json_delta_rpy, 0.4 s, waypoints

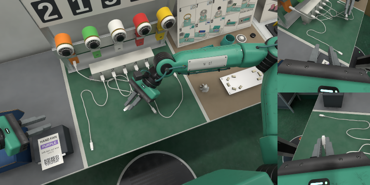R 454 32 118, -27 72 -64, 94 35 -1, 11. L 472 324 182, 26 -72 -64, -94 -34 1, 27. Base. Camera 253 84 766, 34 -15 -93, -34 -94 3

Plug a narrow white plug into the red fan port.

{"right": {"position": {"x": 41.3, "y": -36.4, "z": 9.0}, "rotation": {"roll": -0.4, "pitch": -0.1, "yaw": -26.3}, "grip": 0.00}, "left": {"position": {"x": -0.2, "y": -0.1, "z": -0.9}, "rotation": {"roll": 0.0, "pitch": 0.1, "yaw": 0.1}}, "base": {"forward": -0.1, "left": 0.0, "turn_left": 0.0}}
